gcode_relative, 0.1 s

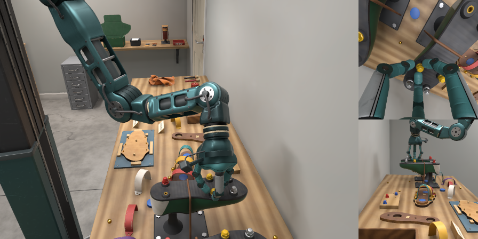R 395 -320 182, 0 0 -100, 17 99 0, 20, tips 0 -17 152, 16 9 153, -17 10 153. Camera 193 -776 654, 21 86 -47, 97 -25 -2

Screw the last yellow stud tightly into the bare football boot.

G91 G1 X0.8 Y1.2 Z-0.3 A0.0 B-0.2 C10.2 S18.7
